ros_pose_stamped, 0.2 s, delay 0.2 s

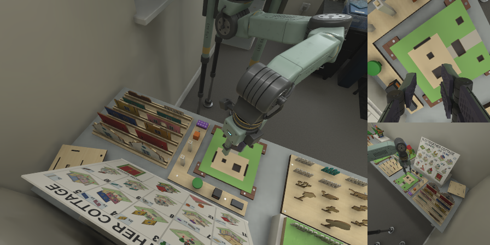R 738 172 138, -1 0 -100, -82 57 1, 34. Base. Camera 1011 145 621, -50 -24 -83, -43 90 -1
pose: {position: {x: 0.7384, y: 0.1723, z: 0.1377}, orientation: {x: 0.465, y: -0.885, z: -0.001, w: 0.005}}
gripper: {position: 0.0335}
base: {forward: 0.0000, left: 0.0000, turn_left: 0.000}

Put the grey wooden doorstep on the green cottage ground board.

pose: {position: {x: 0.8076, y: 0.2201, z: 0.0897}, orientation: {x: 0.599, y: -0.800, z: 0.000, w: 0.001}}
base: {forward: 0.0000, left: 0.0001, turn_left: 0.000}
